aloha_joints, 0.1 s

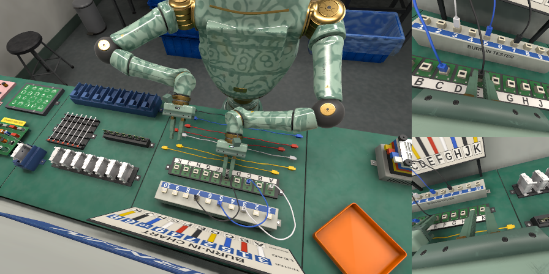R joints 91 50 -115 139 39 -100 135, 460 -189 143, 82 1 -57, 1 -100 1, 21. L joints 75 15 -107 102 40 -100 137, 525 23 50, 82 0 -58, 0 -100 0, 13. Torso joints 344. Base. Camera 812 88 818, -47 -21 -86, -26 96 -9
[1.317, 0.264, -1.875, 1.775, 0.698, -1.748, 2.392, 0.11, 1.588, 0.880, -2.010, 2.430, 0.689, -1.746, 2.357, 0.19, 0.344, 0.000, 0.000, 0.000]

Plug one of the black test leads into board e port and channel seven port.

[1.319, 0.254, -1.901, 1.741, 0.714, -1.701, 2.380, 0.00, 1.590, 0.879, -2.010, 2.426, 0.690, -1.742, 2.354, 0.19, 0.343, 0.000, 0.000, 0.000]
